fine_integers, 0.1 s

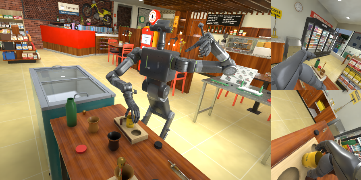R 431 115 95, 27 0 -96, -1 100 0, 78, tips 15 0 125, 21 93 125, 4 94 126, -13 93 122, -27 92 108. L 267 376 605, 79 -37 -48, -52 -83 -22, 96, tips 15 12 123, 21 -106 124, 4 -106 125, -13 -107 122, -28 -104 102. Base. Camera 1168 692 703, -73 -56 -38, -64 76 10
43120,11477,9465,-83,28717,11,7806,1501,15,12469,2131,9269,12541,392,9374,12564,-1291,9327,12174,-2723,9172,10823,26706,37581,60460,24732,-8910,15478,9600,1504,1196,12310,2112,-10563,12424,400,-10617,12531,-1256,-10690,12154,-2815,-10435,10223,0,0,0

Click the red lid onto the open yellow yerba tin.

42571,11479,12414,-76,28722,9,7845,1514,-44,12462,2125,9207,12536,397,9395,12564,-1286,9278,12164,-2810,9520,10661,26698,37581,60459,24732,-8916,15486,9600,1503,1195,12310,2112,-10562,12425,399,-10616,12531,-1257,-10690,12154,-2816,-10435,10224,0,0,0
